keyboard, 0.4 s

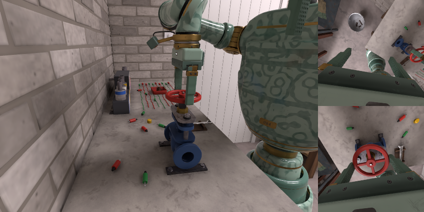R 67 130 444, -1 100 0, -16 -1 99, 99. L 198 -22 174, 0 100 0, -48 0 87, 110. Base. Camera 334, 0 35 94, 100 0 0

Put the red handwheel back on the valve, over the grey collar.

R> d1 f5 s1 x10
